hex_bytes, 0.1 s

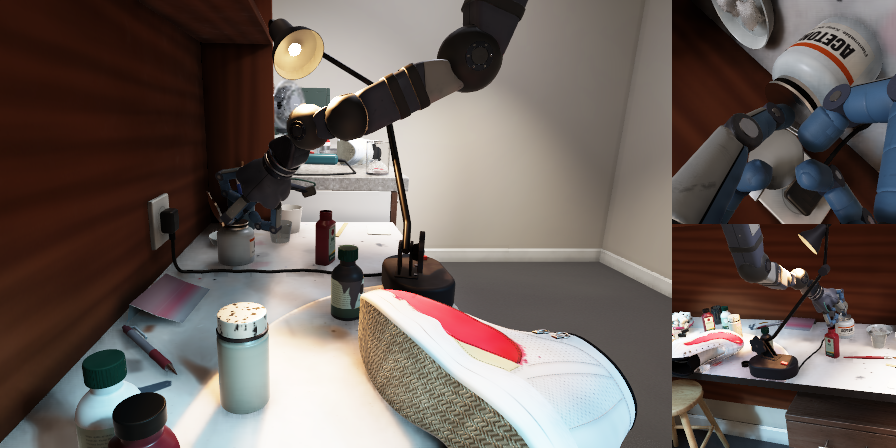R -188 190 809, -58 69 44, -38 25 -89, 7, tips 0 0 147, 23 0 109, 0 23 108, -23 0 108. Base. Camera 1033, 0 24 97, 100 -2 0

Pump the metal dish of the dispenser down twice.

81A80B811800800800F3A800800800800800800800800800800800800800800800
